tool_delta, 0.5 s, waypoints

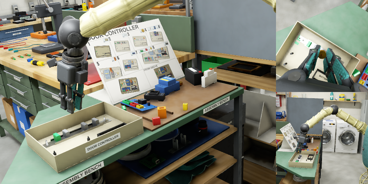R -249 375 951, -23 97 13, 58 3 81, 21. Camera 487, -3 35 94, 100 10 0

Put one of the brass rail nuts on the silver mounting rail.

R518403546498470494479
